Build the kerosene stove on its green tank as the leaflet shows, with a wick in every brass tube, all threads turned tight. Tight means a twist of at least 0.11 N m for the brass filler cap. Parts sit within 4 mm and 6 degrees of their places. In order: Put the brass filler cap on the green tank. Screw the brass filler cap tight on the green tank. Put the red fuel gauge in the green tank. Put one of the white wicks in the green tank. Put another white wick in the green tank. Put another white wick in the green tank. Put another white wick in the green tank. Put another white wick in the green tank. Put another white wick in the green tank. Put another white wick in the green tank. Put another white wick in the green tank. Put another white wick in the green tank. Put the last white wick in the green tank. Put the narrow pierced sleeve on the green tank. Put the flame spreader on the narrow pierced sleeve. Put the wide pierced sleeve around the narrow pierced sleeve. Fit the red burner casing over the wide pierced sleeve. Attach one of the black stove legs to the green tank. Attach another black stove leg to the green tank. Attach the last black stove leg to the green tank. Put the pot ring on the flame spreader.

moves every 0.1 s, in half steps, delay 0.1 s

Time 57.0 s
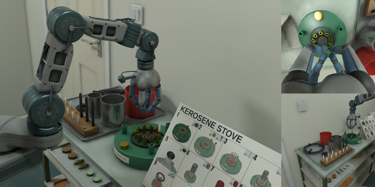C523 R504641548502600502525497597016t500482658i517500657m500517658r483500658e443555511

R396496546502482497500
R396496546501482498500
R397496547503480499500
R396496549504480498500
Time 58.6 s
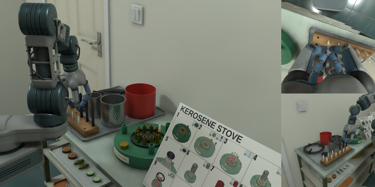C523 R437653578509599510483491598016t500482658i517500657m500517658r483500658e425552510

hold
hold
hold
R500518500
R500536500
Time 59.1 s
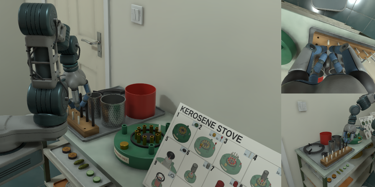C523 R438653578509599511483491598016t500482658i517500657m500517658r483500658e425552510

R500548500
R500550500500498500500e509504534
R500544500e509506530
R501534498e505508522
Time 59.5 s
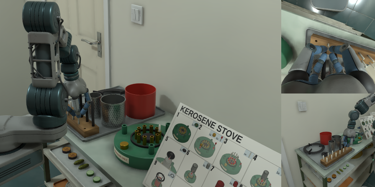C523 R438664578509599510482492598016t500482658i517500657m500517658r483500658e426552516

R499518502501500498500e501504510
R500506500e502502501
Re498500499
R500500500
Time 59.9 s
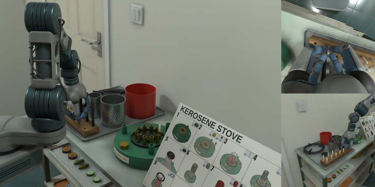C523 R438667578509599510482491598016t500482658i517500657m500517658r483500658e427553519

Rt500505500i495500500m500495500r505500500
hold
Rt500505500i495500500m500494500r505500500
Rt500505500i495500500m500494500r505500500
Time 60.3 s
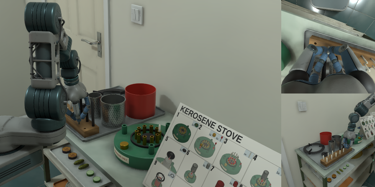C523 R438667578509599511482491598008t500487658i513500657m500514658r486500658e427553519

Rt500505500i495500500m500494500r505500500
Rt500502499i498500499m500497499r502500499
Rt500505496i493500495m500491494r508500495
Rt500508495i487500492m500486491r513500492
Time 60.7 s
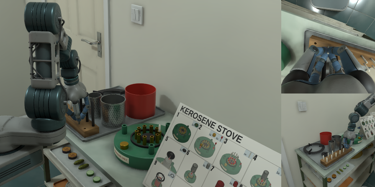C523 R438667578509599511482491598005t500488658i512500658m500512659r488500658e427553519

Rt500510494i484500491m500483490r516500491
Ri485500492m500484491
Ri486500492
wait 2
R500476500
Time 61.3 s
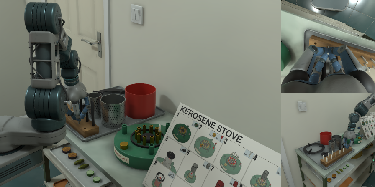C523 R438667578509599511482491598003t500489657i511500657m500511658r489500657e427553519

R500448500
R505422496
R513408492
R532408480499506502500
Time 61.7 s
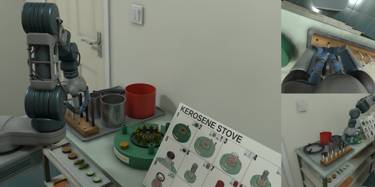C523 R438657578509599511482491598003t500489657i511500657m500511658r489500657e426552512

R550418468499510502500
R569438457499518502500
R582460448498524499500
R589480444498524499500
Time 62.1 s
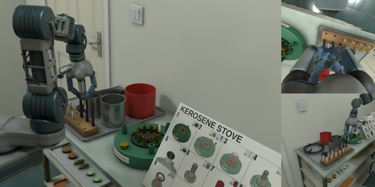C523 R448640572509599510489491599003t500489657i511500657m500511658r489500657e425552499

R594492444498524499500
R596496448498524499500
R597496454500522500500e516498508
R600496458500522500500e527500513
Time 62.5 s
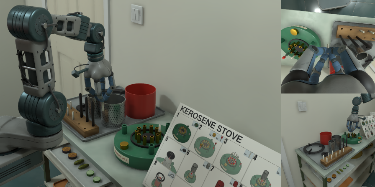C523 R467637560510599508507492599003t500489657i511500657m500511658r489500657e423552497

R602496462499524497500
R602496471499522497500
R604496477499522497500
R605496478501522498500
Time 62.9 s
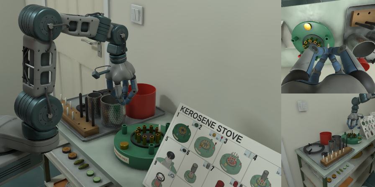C523 R489636552511599506523492597003t500489657i511500657m500511658r489500657e430553501

R605496483501522498500
R598504485499522497500
R587516488499520497500
R555530493
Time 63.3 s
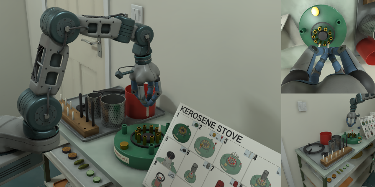C523 R513636547512599504541492591003t500489657i511500657m500511658r489500657e446557510

R520538499499504497500
R501526503
R498510503
hold
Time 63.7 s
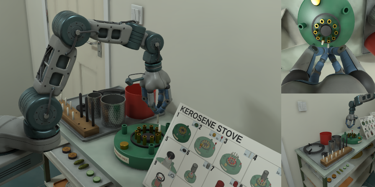C523 R518642547513599503544492590003t500489657i511500657m500511658r489500657e449559511

R500500500
hold
hold
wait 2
R500516500501500503500
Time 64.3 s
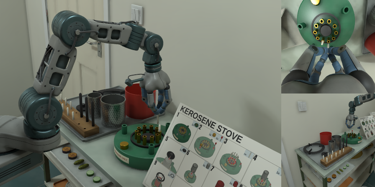C523 R518642547514599503544491590003t500489657i511500657m500511658r489500657e449559511

R500532500502500504500
R500542500502500504500
R500542500
R497542501
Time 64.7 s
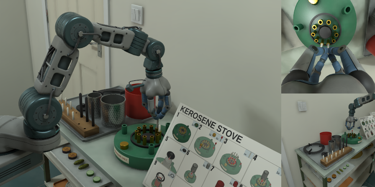C523 R518649547511599504544492590003t500489657i511500657m500511658r489500657e451560511

R500538500
R500524500
hold
hold
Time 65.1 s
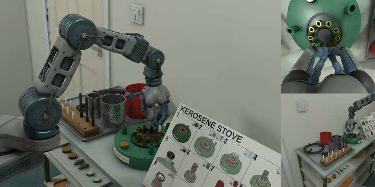C523 R518656547511599504544491590003t500489657i511500657m500511658r489500657e453561513

hold
Rt500506497i489500494m500488493r511500494
Rt500502499i496500498m500496498r504500498
Rt500499500i501500500m500501500r499500500
Rt500497500i503500500m500503500r497500500
Rt500495500i505500500m500505500r495500500
hold
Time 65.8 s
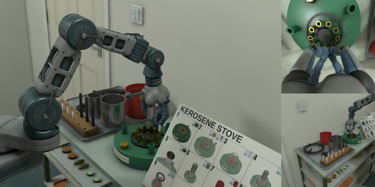C523 R518655547511599504544491590008t500487657i513500657m500513658r487500658e453561512

Rm500504500
Rr498500500
Ri501500500
hold
Rt500499500
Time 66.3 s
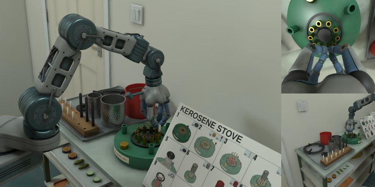C523 R518655547511599504544491590016t500483657i517500657m500518658r483500658e453561512

hold
hold
R498476499
R492452504500498500500
R465448517499494502500
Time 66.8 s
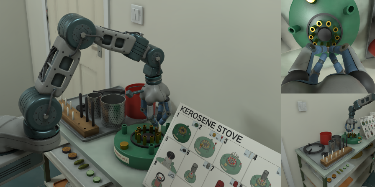C523 R518652547511599504544491590017t500482657i517500657m500518658r483500658e452561512

R433458533496488502500e456482490
R412470543496484502500e451482492
R405478543498482503500
R404484547497480505500
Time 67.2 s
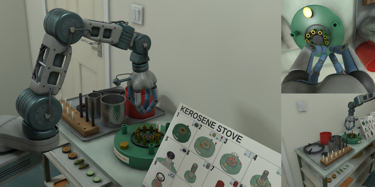C523 R503644554510599503535493593017t500482657i517500657m500518658r483500658e444557510

R403484549497480505500
R402484548497482505500
R403484546498482503500
R404484547498482503500
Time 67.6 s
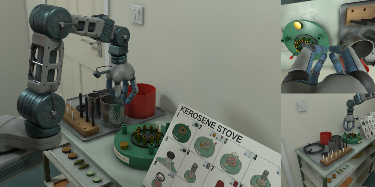C523 R480640565507600502520496598017t500482657i517500657m500518658r483500658e433553510

R404484547498482506500
R403484546498482506500
R403484546497482505500
R403484546497480505500
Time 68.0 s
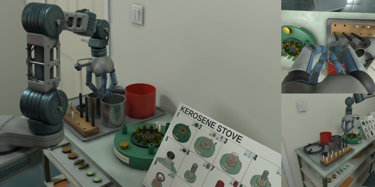C523 R461637574505600502509498600017t500482657i517500657m500518658r483500658e429552510

R403488549498480506500
R404502547498478506500
R408520545498478506500
R425548537499484504500
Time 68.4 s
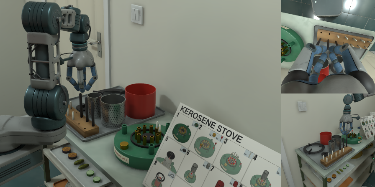C523 R438637585501600500491500600017t500482657i517500657m500518658r483500658e427552516

R446572527
R470576514
R487564506
R497536501
